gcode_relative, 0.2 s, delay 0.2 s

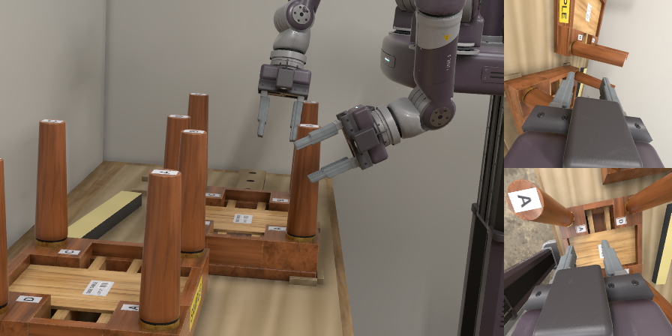R 362 234 1103, 7 31 -95, 100 -1 7, 50. L 304 424 1095, 88 13 -45, 46 0 89, 50. Base. Camera 342 1794 1391, 4 -97 -22, -100 -5 6

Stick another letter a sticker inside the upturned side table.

T1 G91 G1 X-0.4 Y0.9 Z0.6
T2 G91 G1 X-0.2 Y0.3 Z-0.1
